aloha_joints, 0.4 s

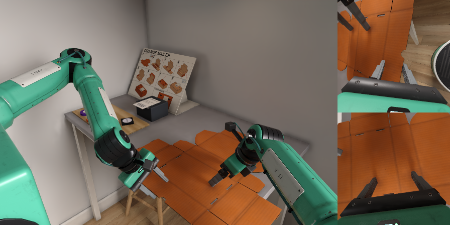R joints 74 37 -78 90 -82 68 -42, 641 -92 18, 1 52 -86, 100 -1 0, 100. L joints 100 26 -115 133 -134 66 26, 459 19 14, 48 -25 -84, -86 1 -50, 50. Torso joints 514. Base. Camera 122 -395 525, 62 65 -44, 72 -69 -2
[1.738, 0.449, -2.014, 2.314, -2.342, 1.156, 0.458, 0.45, 1.297, 0.644, -1.364, 1.563, -1.439, 1.186, -0.734, 0.91, 0.514, 0.000, 0.000, 0.000]

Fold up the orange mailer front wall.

[1.843, 0.483, -1.957, 2.253, -2.110, 1.081, 0.311, 0.45, 1.285, 0.639, -1.374, 1.554, -1.454, 1.176, -0.741, 0.91, 0.512, 0.000, 0.000, 0.000]
